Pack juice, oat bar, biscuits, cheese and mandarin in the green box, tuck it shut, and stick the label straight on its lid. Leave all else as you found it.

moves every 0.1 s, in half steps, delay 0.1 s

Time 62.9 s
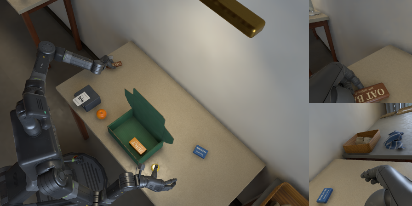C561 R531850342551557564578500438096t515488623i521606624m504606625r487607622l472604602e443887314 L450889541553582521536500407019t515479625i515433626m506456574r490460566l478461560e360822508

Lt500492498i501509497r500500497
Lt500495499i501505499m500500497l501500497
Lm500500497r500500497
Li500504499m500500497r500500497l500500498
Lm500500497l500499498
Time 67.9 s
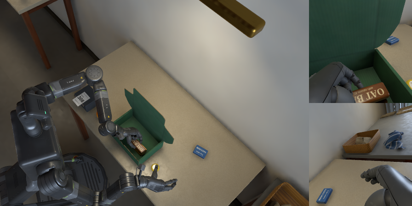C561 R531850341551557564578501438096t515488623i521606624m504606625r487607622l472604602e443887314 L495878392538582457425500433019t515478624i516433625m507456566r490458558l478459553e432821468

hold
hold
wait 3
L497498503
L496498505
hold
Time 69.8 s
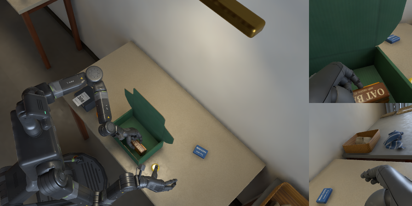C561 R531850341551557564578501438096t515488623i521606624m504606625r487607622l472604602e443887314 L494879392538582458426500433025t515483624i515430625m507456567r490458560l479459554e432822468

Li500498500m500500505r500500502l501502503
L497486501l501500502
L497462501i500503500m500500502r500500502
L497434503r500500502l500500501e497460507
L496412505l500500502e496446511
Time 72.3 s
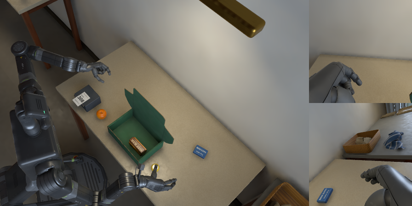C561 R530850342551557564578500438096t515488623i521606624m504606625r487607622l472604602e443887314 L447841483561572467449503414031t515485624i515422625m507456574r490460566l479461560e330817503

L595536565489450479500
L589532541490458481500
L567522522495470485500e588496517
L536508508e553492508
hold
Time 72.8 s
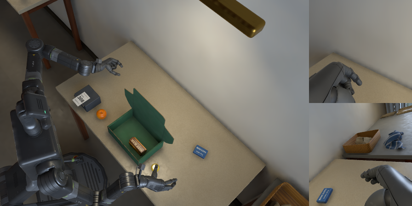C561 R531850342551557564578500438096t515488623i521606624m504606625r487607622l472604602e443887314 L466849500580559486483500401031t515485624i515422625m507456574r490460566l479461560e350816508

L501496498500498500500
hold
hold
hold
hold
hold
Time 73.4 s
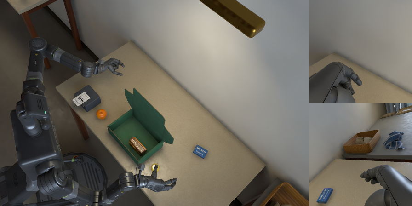C561 R531850342551557564578500438096t515488623i521606624m504606625r487607622l472604602e443887314 L468849501581558488486500401031t515485624i515422625m507456574r490460566l479461560e353815508

L501498496
hold
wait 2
L499498497 B499498501
B496491507
B492479517
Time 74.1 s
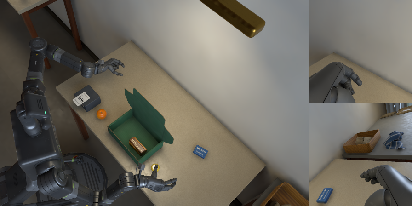C561 R531850342551557564578500438096t515488623i521606624m504606625r487607622l472604602e443887314 L468849500581558488486500401031t515485624i515422625m507456574r490460566l479461560e353815508

B487467528
B483456537
B481448542
B479442547
B478440549
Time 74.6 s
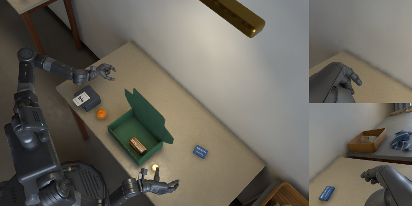C561 R534850339543557569585500447096t515488623i521606624m504606625r487607622l472604602e449887301 L454849489582558497496500400031t515485624i515422625m507456574r490460566l479461560e339815485

B478440550
B479443547
B482451541
B485459534
B488469526
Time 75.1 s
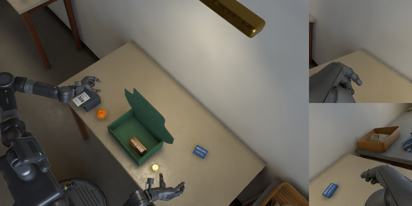C561 R539850333531557576593501462096t515488623i521606624m504606625r487607622l472604602e462887283 L435849468581558512514501401031t515485624i515422625m507456574r490460566l479461560e322815445

B492480517
hold
hold
hold
hold
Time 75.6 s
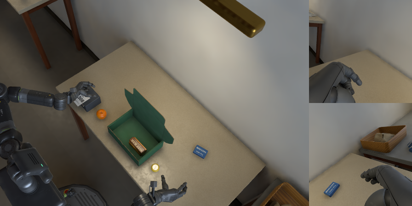C561 R541850333526557578595500467096t515488623i521606624m504606625r487607622l472604602e467887279 L429849462580558516519500402031t515485624i515422625m507456574r490460566l479461560e318815432

hold
hold
hold
hold
hold
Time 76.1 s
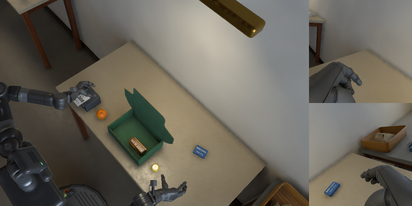C561 R541850334527557578595500467096t515488623i521606624m504606625r487607622l472604602e467887279 L429849462580558516519500402031t515485624i515422625m507456574r490460566l479461560e318815432

hold
Ri499500500m500491500r500498500
Ri497500500m500470494r500475500l501490505
Ri495500500m501447474r501445484l504460505
Ri495500500m502449453r502441459l507438483
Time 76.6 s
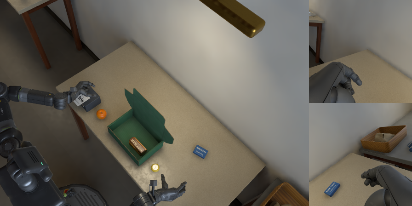C561 R541850334527557578595500467092t515488623i519606624m504585622r487591622l472598605e467887279 L429849463580558516519500402031t515485624i515422625m507456574r490460566l479461560e318815432

Rm502470457r502462446l506448457
Rr502487462l503476456
Rl500498475
Rr500500496l500501491
Rm500500499l500500496
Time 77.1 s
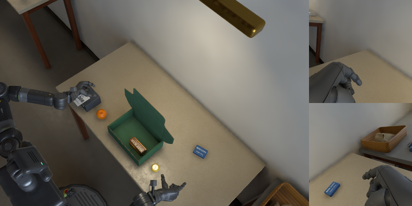C561 R541850334527557578595500467072t515488623i515605624m506544575r490540567l478539563e467887279 L429849463580558516519500402031t515485624i515422625m507456574r490460566l479461560e318815432

Rl501500498
Rl501500499
hold
R503500500l500500499
R515508516500502500500
R531516535499506502500
R551528557496508502500
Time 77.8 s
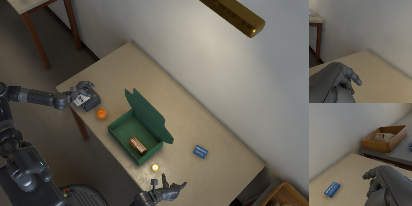C561 R543851336527557577594500467072t515488623i515605624m506544574r490540566l479539560e467887279 L429849463580558516519500402031t515485624i515422625m507456574r490460566l479461560e318815432

R566536573496510502500
R577542585496512502500e531472540
R583546590496514502500e540464540
R585546591496516502500e544456543
R583546590496514502500e545448552
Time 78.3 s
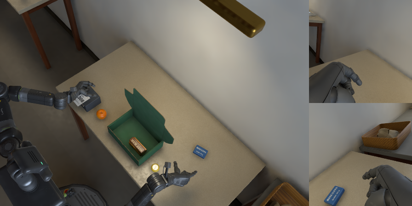C561 R561861355533561572591501458072t515488623i515605624m506544574r490540566l479539560e473882289 L429849463580558516519500402031t515485624i515422625m507456574r490460566l479461560e318815432

R578542588496514502500e548440549
R573540581496512502500e546434550
R560532565497512500500e540436545
R546522545497508500500e531444535
R526510522e518466518
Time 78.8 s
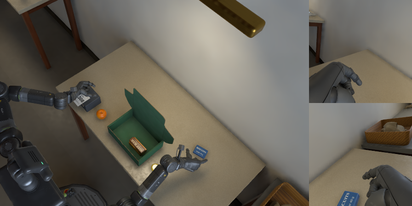C561 R578871375539564566586500449072t515488623i515605624m506544574r490540566l479539560e484867302 L429850463580558516519500402031t515485624i515422625m507456574r490460566l479461560e318815432

R510502506500502500500e508486507
hold
hold
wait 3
R498496496
hold
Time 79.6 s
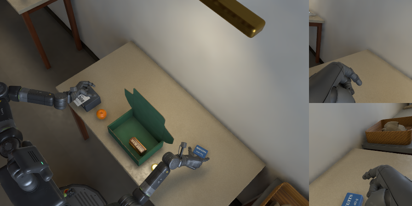C561 R581872377540565565585500448072t515488623i515605624m506544574r490540566l479539560e486863304 L429849463580558516519500402031t515485624i515422625m507456574r490460566l479461560e318815432

R500496494
hold
hold
hold
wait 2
R505516510t500503501i500491502
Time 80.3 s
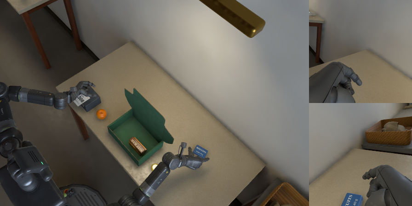C561 R581872377540565565585500448072t515488623i515605624m506544574r490540566l479539560e487863304 L429849463580558516519500402031t515485624i515422625m507456574r490460566l479461560e318815432

R511532520t500505502i500490502
R518544528i500491501
R521544528t500505501i500495500
R516544524t500505500i500496500
R511538518i500495500
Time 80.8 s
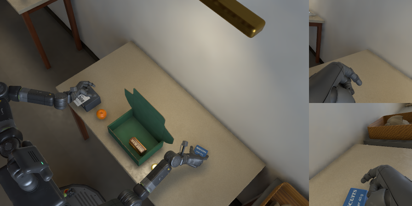C561 R584881383540565565585500448059t515494625i515594625m506544574r490540566l479539560e486859309 L429850463580558516519500402031t515485624i515422625m507456574r490460566l479461560e318815432

R508532512t500504500i500495500
R505526507t500504500i500495500
R503516503t500505500i499500500
R500504500i500502500
Rt499501500i500497500
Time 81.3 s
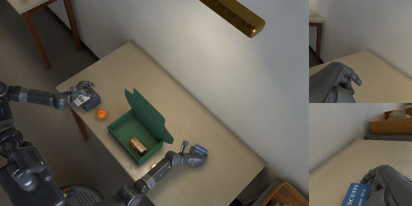C561 R586888385540565565585500448051t516501624i515589625m506544574r490540566l479539560e487854314 L429849463580558516519500402031t515485624i515422625m507456574r490460566l479461560e318815432

Rt500505501i501491500m500500498r500500498l500500499
Rt500509501i501487500m500500497r500500497l501500497
Rt500512501m500500497
Rt500513500i500489500m500500497r500500497l501501497
Rm500500497r500500497
Rm500500497l500500498
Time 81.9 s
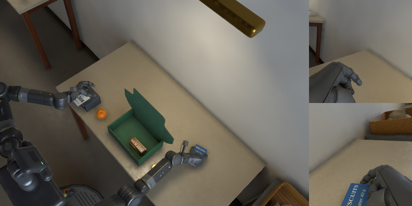C561 R586888385540565565585500448047t515503625i515586625m506544570r490540563l479540556e487854314 L429849463580558516519500402031t515485624i515422625m507456574r490460566l479461560e318815432

Ri501489500m500500497r500500497l500500498
hold
Rm500500497r500501497l500501498
hold
R500484497m500500497r500501498l500501498
R500460497500496500500
R500436497498492499500
R500420494497488500500t501510501m500501499r500501499l500501499
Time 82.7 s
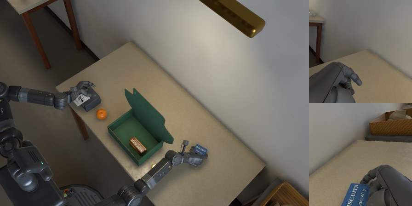C561 R586885386539565565586500448046t515504625i515586625m506544564r490541557l478541552e487854314 L429850463580558516519500402031t515485624i515422625m507456574r490460566l479461560e318815432

R497412492497488500500
R492406491498488499500
R481408489498488499500r500501499e514498478
R469406481497488500500
R453410472497488500500
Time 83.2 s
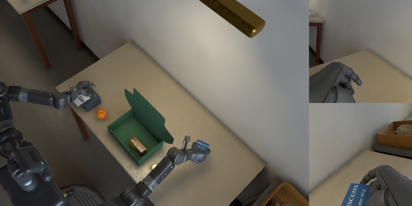C561 R584864384533566567590498457047t515503625i515586626m506545563r490542556l478542551e490854309 L429849463580558516519500402031t515485624i515422625m507456574r490460566l479461560e318815432

R433418464499488502500
R416434457499492502500
R401448446500494500500
R389466442500496500500e482552453
R382480438e476554451
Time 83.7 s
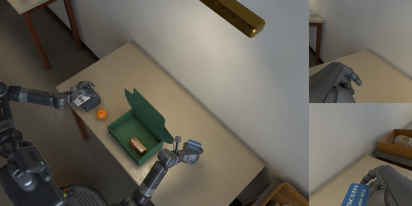C561 R566846376528567569593498464047t515503625i515586626m506545563r490542556l478542551e489861301 L429849463580558516519500402031t515485624i515422625m507456574r490460566l479461560e318815432

R376488436e471552454
R373494436e467550461
R371496442499498502500e468544467
R369500456499494502500e469538478
R369504480497486500500
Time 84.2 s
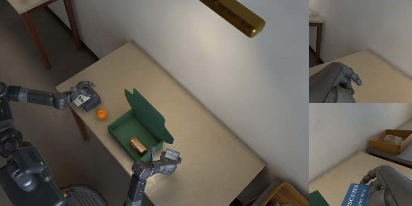C561 R536843361527567569594497465047t515503625i515586626m506545563r490542556l478542551e482874290 L429850463580558516519500402031t515485624i515422625m507456574r490460566l479461560e318815432

R372510511494474500500
R383516547492464501500
R402520580490458502500e481506534
R423524605490454502500e496492536
R439524619490452499500e515476531
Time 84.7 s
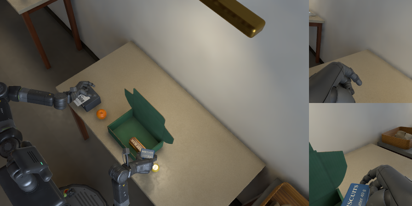C561 R506846367512571570599496487047t515503625i515586626m506545563r490542556l478542551e475879292 L429849463580558516519500402031t515485624i515422625m507456574r490460566l479461560e318815432

R447526626490450499500e532462527
R451526627490450499500e534456534
R456526625492450501500e536448538
R454528627492450501500e537438543
R457536621492452501500e534434543
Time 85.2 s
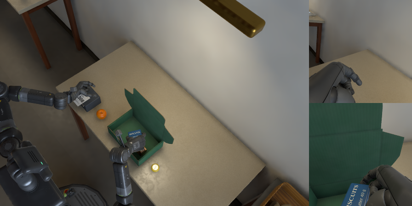C561 R491853397484577562596496529047t515503625i515586626m506545563r490542556l478542551e481870301 L429850463580558516519500402031t515485624i515422625m507456574r490460566l479461560e318815432

R461550606493456499500e520448541
R472570582494462500500e501476533
R484588549494470500500e488506514
R495596525497478500500e484522497
R499594507498486499500
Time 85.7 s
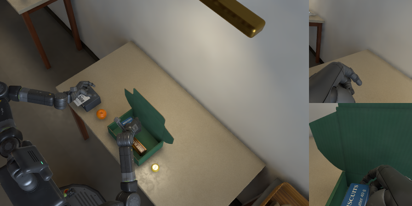C561 R482868420465581546580500561047t515503625i515586626m506545563r490542556l478542551e485861309 L429850463580558516519500402031t515485624i515422625m507456574r490460566l479461560e318815432

R503582500500492500500
R500562497500496500500
R501536498
R501514498
R500504497
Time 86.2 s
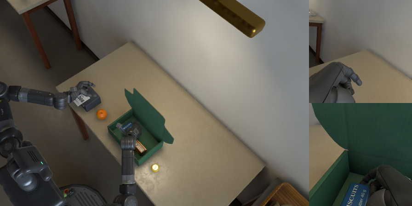C561 R481886421462582543575500566047t515503625i515586626m506545563r490542556l478542551e482867307 L429849463580558516519500402031t515485624i515422625m507456574r490460566l479461560e318815432

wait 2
Rt501508500i500492500
Rt500503500i500497500
Rt500499500i500501500
Rt500499500i500501500
Rt500498500i500502500
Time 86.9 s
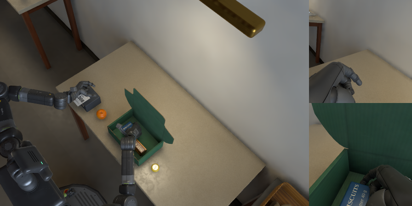C561 R481887421462582543575500566050t516501625i515588625m506545563r490542556l478542551e481867307 L429850463580558516519500402031t515485624i515422625m507456574r490460566l479461560e318815432

Rt500498500i500502500
Rt499494500i500507500m500500502r500499502l500499501
Rt499492500i500510500m500499506r500497503l500500503
Rt500495500r500499506l500499504
Rt500499500m500500506r500499504l501498506
R500494497t500502500m500500506
R500472497r500500502l500500502
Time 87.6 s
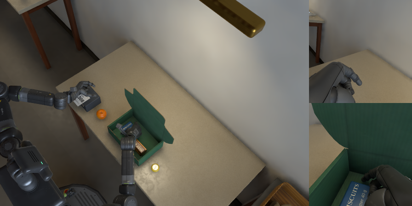C561 R481887421462582543575500566063t515493625i515599625m506544569r490540561l478541555e481867307 L429849463580558516519500402031t515485624i515422625m507456574r490460566l479461560e318815432

R501444496r500500502l500500502
R503416490502502501500m500500501
R508404478r500500502e527466499
R516406453503504503500r500500502e534470479
R527414428504506501500r500500502e539480455
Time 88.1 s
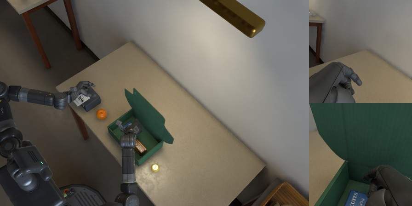C561 R482873420462582544576500566061t515495625i515599625m506544574r490540564l478540559e484863308 L429849463580558516519500402031t515485624i515422625m507456574r490460566l479461560e318815432

R538440401506510502500e535498425
R545462383507512504500
R551482370506512505500
R552492366506512505500
R557500367509514505500
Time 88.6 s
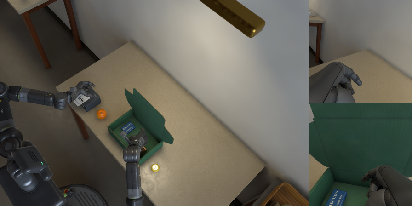C561 R492860396464578551581499559061t515495625i515599625m506544574r490540566l478540559e492862288 L429849463580558516519500402031t515485624i515422625m507456574r490460566l479461560e318815432

R561508371509516505500
R570518376510520506500e488496355
R576526381512522508500
R581538393513524509500
R584546406513526509500
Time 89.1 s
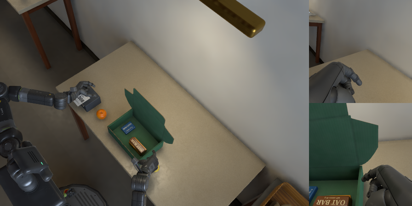C561 R508862366469572562589498546061t515495625i515599625m506544574r490540566l478540559e491863254 L429850463580558516519500402031t515485624i515422625m507456574r490460566l479461560e318815432

R574548429512524508500
R557540452509518505500
R532524475506510502500
hold
R501500498
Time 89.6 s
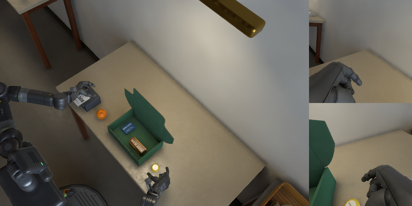C561 R524872351477564573595500530061t515495625i515599625m506544574r490540566l478540559e484862237 L429849462580558516519500402031t515485624i515422625m507456574r490460566l479461560e318815432

hold
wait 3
R499498502
hold
R499500502
hold
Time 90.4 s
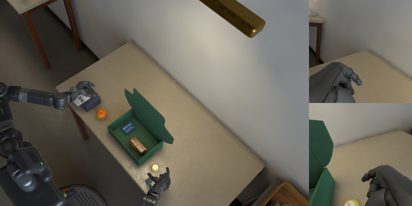C561 R524872351477564573595500530061t515495625i515599625m506544574r490540566l478540559e483862237 L429849463580558516519500402031t515485624i515422625m507456574r490460566l479461560e318815432

R500498500
hold
Rt500504500i500496500
Rt500504501i500495501
Rt500501500i500499500
Rt500500499i500499500
Rt500505500i500495500m500500499r500500499
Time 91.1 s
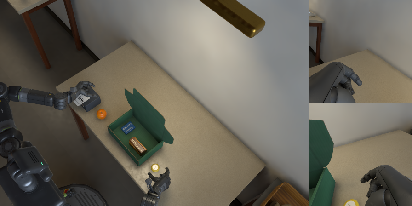C561 R524872351477564573595500530057t515498625i515595626m506544574r490540566l478540559e483863237 L429849463580558516519500402031t515485624i515422625m507456574r490460566l479461560e318815432

Rt500502500i500499500m500500501r500500501
Rt500504500i500497500m500499500r499500500
Rt500499500i500502500m500500501r500500501
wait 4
R495516512t500503500i500497500
R490532523
R487546534t500503500
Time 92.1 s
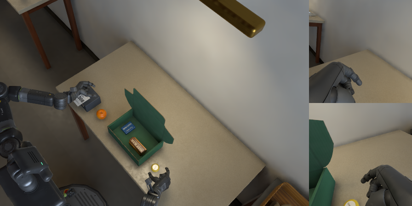C561 R524873351477564573595500530053t515500625i515593626m506544575r490540566l478540559e483863238 L429849462580558516519500402031t515485624i515422625m507456574r490460566l479461560e318815432

R488548532t500503500i500498500
R489546528t500503500i500498500
R493538520t500503500i500498500
R495532515t500503500i500498500
R497528510t500503500i500497500
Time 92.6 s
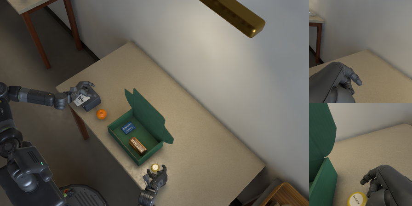C561 R521884359477564573595500530047t515505625i515589626m506544575r490540566l478540559e480871244 L429849463580558516519500402031t515485624i515422625m507456574r490460566l479461560e318815432

R496518505t500503500
Rt500503500i500498500
Ri500497500
Rt500503500
hold
Rt500502500i500497500
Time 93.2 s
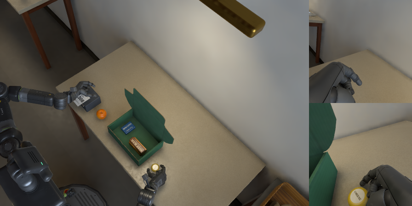C561 R520888360477564573595500530039t515510625i515584626m506544575r490540566l478540559e479873246 L429849463580558516519500402031t515485624i515422625m507456574r490460566l479461560e318815432

Rt500503500
Ri500497500
Rt500503500i500496500
Rt500503500
Rt500503500i500495500
Rt500504500i500495500
Rt500504500i500494500
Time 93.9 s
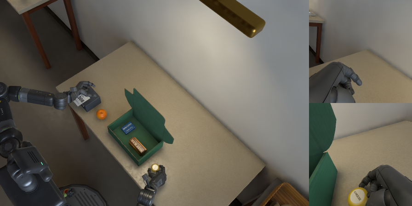C561 R520888360477564573595500530030t515516625i515577626m506544575r490540566l478540559e479873246 L429849463580558516519500402031t515485624i515422625m507456574r490460566l479461560e318815432

Rt500504500i500493500
Rt500500499i500497499
Rt500505499i500494499m500500498r500500498l501500499 Lt500503501i500496501m499500504
Ri500495499m500500497r500500497l501500498 Lt500511502i503489502m499498521
Rt500506499m500500497 Lt500520500i505478500m498477542
R500498500m500500497r500500497l500500498 Lt500522498i506479498m500445544
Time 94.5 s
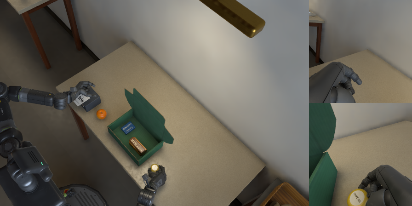C561 R520888360477564573595500530027t515517624i515573626m506544573r490540565l479540558e479873246 L429849463580558516519500402037t515489625i516417626m506457581r490460566l479461560e318815432

Rm500500497l500500498 Lt500517497i506487498m500447528
Rm500500497r500501498 Lt500509498i504493498m502464509
Lm501482500
hold
Rt501507500i501493499
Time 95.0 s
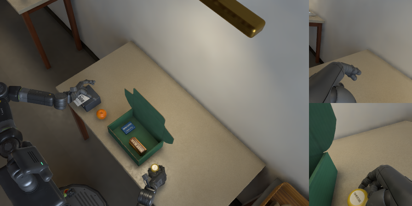C561 R520888360477564573595500530026t515517624i515573626m506544568r491541561l479540556e479873246 L429849463580558516519500402096t515512623i524395624m506399626r490460566l479461560e318815432

Rt501511499i502489498m500500499r499501498l500501499 Le498510499
Rt501513498i502488497m500500497r499500497l500501498
Rt501513498i502487497r500500497 Le501522498
Ri501488498m500500497r500501497l500501498 Le501524498
Rm500501498r500501498l500501498 Le494526498
